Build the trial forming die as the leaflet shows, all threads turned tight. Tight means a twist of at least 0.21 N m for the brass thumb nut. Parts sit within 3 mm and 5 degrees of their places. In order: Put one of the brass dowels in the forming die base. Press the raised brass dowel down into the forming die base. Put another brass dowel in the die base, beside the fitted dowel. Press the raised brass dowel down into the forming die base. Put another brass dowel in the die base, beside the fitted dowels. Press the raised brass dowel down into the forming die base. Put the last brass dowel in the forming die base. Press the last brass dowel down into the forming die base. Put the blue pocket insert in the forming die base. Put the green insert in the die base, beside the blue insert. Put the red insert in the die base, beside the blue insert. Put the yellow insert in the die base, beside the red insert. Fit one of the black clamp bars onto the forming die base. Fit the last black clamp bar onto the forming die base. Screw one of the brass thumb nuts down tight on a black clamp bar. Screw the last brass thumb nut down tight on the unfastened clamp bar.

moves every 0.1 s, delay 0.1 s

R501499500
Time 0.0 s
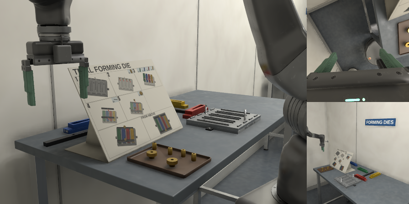C512 R447536423500600500578500563110e531444403

R505496504
R511492512500499500500
R521493524500497500500
R531499536500496500469
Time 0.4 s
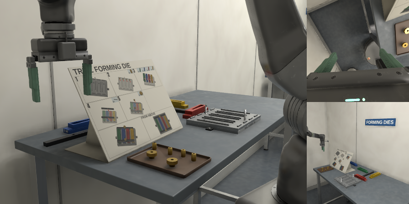C512 R450534426500600500577500564110e533443404

R537505543500495500500
R540509546500495500461
R540513546500495500500
R540516546500495500468
